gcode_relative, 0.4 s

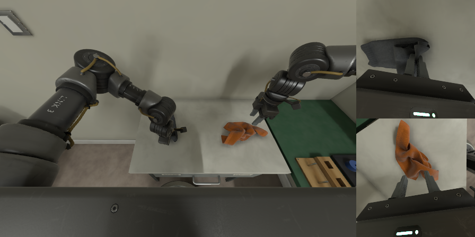R 452 -367 952, 0 0 -100, -98 17 0, 44. L 419 52 822, 26 -6 -96, -95 19 -26, 8. Base. Head 0 55. Camera 122 0 1421, 57 0 -82, 0 -100 0

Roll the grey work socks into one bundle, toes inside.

T2 G91 G1 X3.2 Y1.5 Z40.7 A2.2 B12.2 C8.5 S4.5
